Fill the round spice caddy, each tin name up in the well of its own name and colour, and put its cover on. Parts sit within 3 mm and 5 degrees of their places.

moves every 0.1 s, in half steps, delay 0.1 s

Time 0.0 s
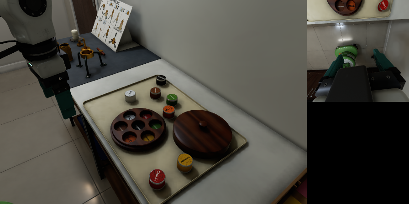C539 R445579349500600500568500426094e379531294

hold
B502499498
B509497494
B518493488
B525490482
B531488478
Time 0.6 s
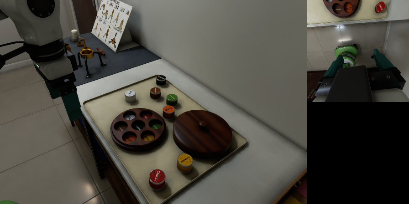C539 R451579346500600500566500425094e382531294

B535486475
B537485474
B536485474
B534486475
B530488478
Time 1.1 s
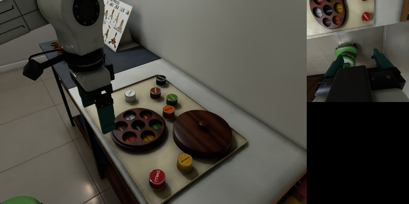C539 R472579337500600500558500419094e398531292

B524491483
B516494489
B507497495
hold
hold
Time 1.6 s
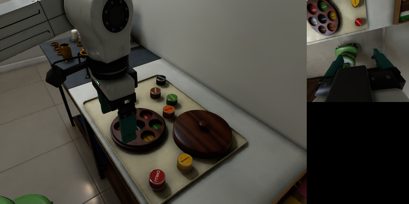C539 R481579332500600500554500416094e407531290

hold
hold
E489503
E471507
E459509
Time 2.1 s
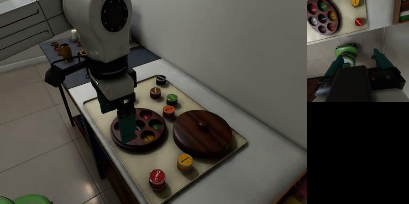C539 R481579332500600500554500416094e407531290

E464508
hold
hold
hold
hold
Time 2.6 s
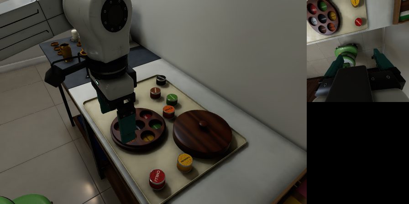C539 R481579332500600500554500416094e407531290

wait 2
R512526505500500500469
R525554507
R532572512
R534578511
R537584512
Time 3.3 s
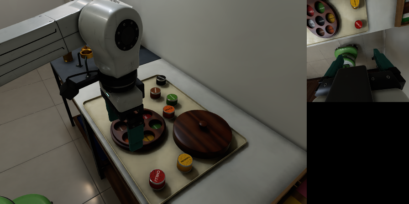C539 R486588334500600500554500416094e411537291

R537586512e532542518
R535584513
R534584511
R534584511
R532586510
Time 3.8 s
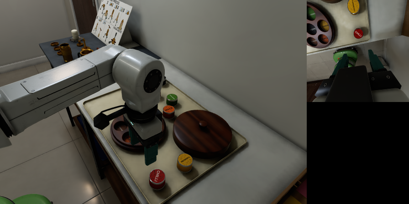C539 R495611337499600500554500416063e419549296

R530586510
R527584509e524538526
R521574507e519530522
R514558504
R507532504
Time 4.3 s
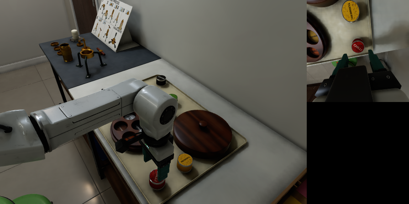C539 R502633339499600500554500416063e426560303

hold
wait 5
R499498498
hold
hold
hold
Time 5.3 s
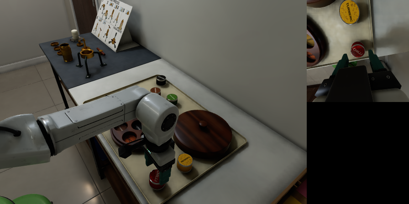C539 R503637340500600500554500416063e427562304

R502522499
R502542499500500500475
R501546502
R500534500
R500518500
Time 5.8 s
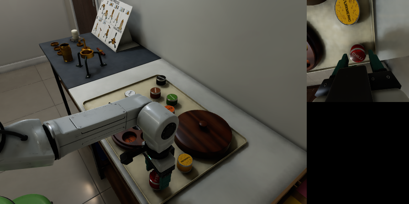C539 R504644340500600500554500416063e427565306

hold
R500500500
R500500500500500500484
hold
R499496502
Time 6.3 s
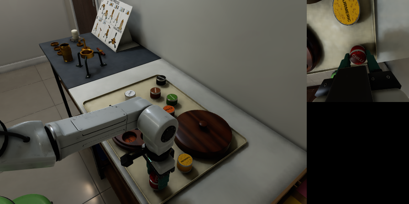C539 R504646340500600500554500416049e427567307

R499474511
R498448521
R493440550e513478494
R487446579e521486502
R485460596e529500515
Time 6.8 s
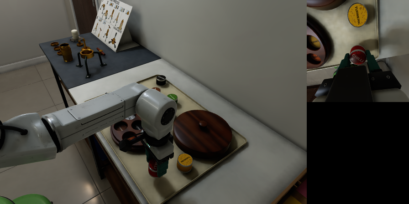C539 R503636347500600500554500416049e428564306

R485474602e534510524
R484488606e538516533
R482494607e540520539
R482498607e541524542
R484500606e545524548
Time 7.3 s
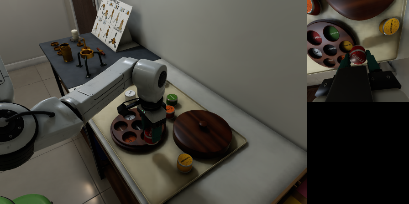C539 R498631377500600500554500416049e439567315

R484500606e546522553
R484500604e545520558
R483500602e544520560
R486498597e542518561
R489498578
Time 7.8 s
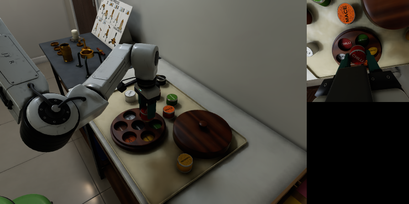C539 R494631402500600500554500416049e449572327

R490500555
R495500526
R498498509
hold
hold
hold
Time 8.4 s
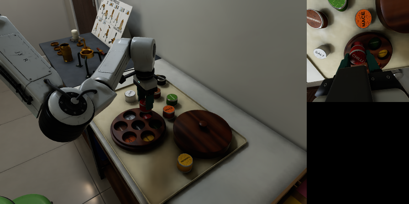C539 R493631412500600500554500416049e454574335

R500522500
R500544500
R500550500
R502540499
R500530500
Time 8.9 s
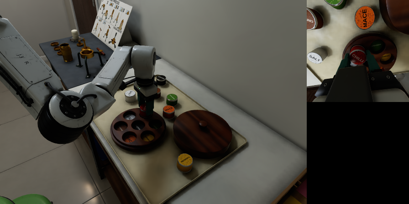C539 R493640412500600500554500416049e452578337

R498522501500500500510
R499512498500500500507
hold
hold
hold
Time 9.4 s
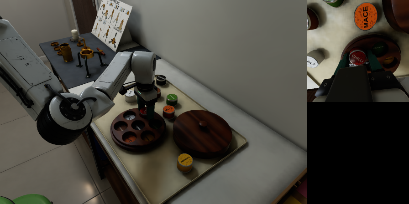C539 R493644412500600500554500416059e451579337

hold
hold
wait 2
R501472504e510486497
R504452513501500498507e519480501
R513460546
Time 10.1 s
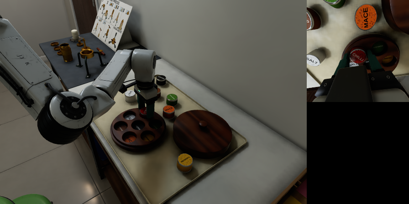C539 R493640412500600500554500416056e452578337

R519484582500500500500
R524496601
R525500603
R527500603e543488594
R526500599e538482591
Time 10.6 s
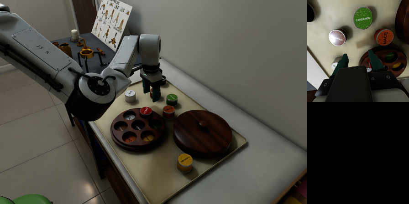C539 R499637437500600500554500416063e465576359

R521498581
R515498560
R509498533
hold
hold
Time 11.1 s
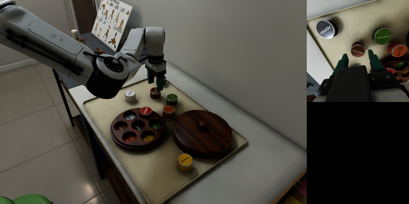C539 R503636451500600500554500416063e469573372

R500500500
hold
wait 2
R499522498
R499542498498500501475
R498546499
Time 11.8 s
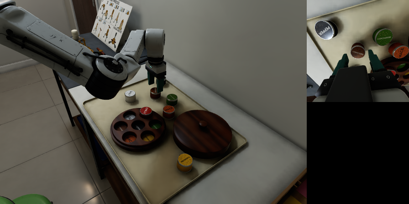C539 R503640451500600500554500416063e469574372

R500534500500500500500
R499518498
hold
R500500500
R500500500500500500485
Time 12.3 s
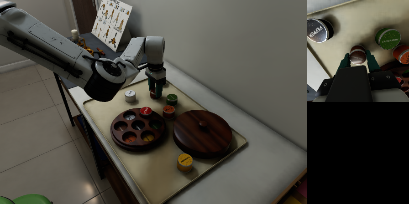C539 R503646451500600500554500416049e467577373

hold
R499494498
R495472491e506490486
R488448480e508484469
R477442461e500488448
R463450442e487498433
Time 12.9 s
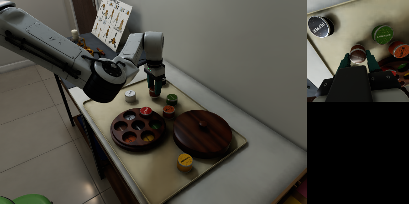C539 R500637446501600500554500416049e467575367

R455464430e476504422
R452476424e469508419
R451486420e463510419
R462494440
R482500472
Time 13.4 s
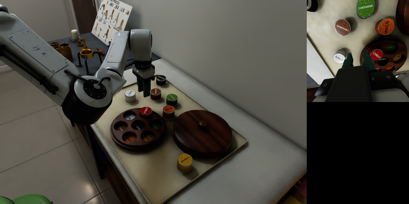C539 R490631429501600500554500416034e461576350

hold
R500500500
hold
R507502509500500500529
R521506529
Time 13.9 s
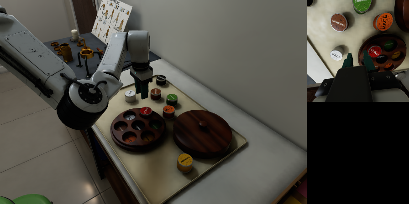C539 R489631427500600500554500416034e459577347

R532510547
R536512552
R536510552
R536510552
R535512550e524486556
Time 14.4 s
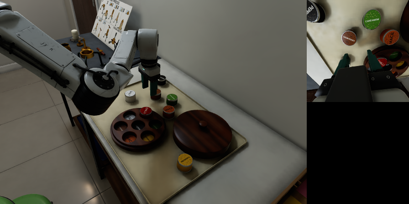C539 R497634440500600500554500416061e464576359

R533514549e521486552
R525510539
R514504519
hold
hold
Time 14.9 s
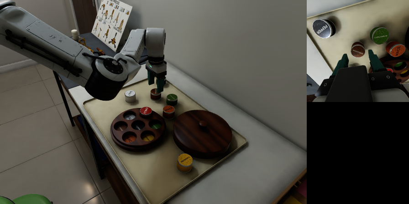C539 R503637449500600500554500416063e469573370

hold
hold
R500522500
R500544500500500500475
R500546500
R500534500
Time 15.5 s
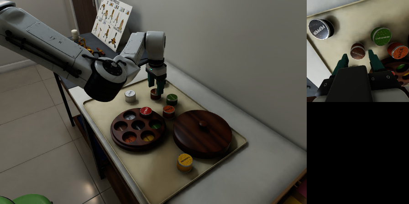C539 R503641449500600500554500416063e468575371

R500518500
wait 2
R500500500500500500490
R500500500500500500490
R496486495
R492462488e506486477
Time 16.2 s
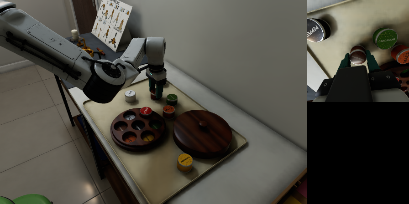C539 R503646449500600500554500416048e467577372

R481442468e504484455
R463440442e490492428
R449452421e473504412
R441468411e461510405
R438482407e451512406
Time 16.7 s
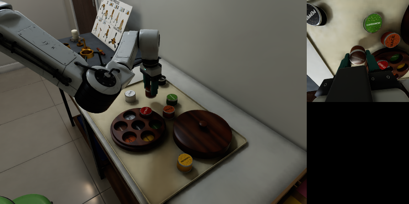C539 R496634438501600500554500416048e464576357

R438492405e442510406
R437496403e437506408
R437500403e433502409
R438500405
R442500411
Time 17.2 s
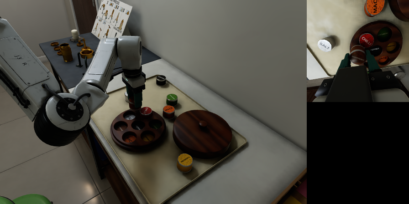C539 R480631413501600500554500416048e449578333

R450500425
R463500442
R475500463
hold
hold
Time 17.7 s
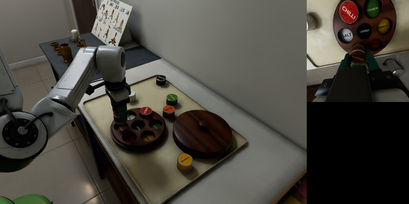C539 R469631396500600500554500416048e434576317

hold
hold
hold
R499522498
R501544498
R502548499
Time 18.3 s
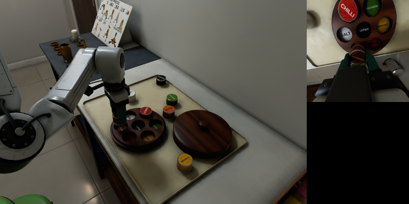C539 R469635395500600500554500416048e433577317

R500540500
R498530501
R500520500500500500510
R500510500500500500508
hold
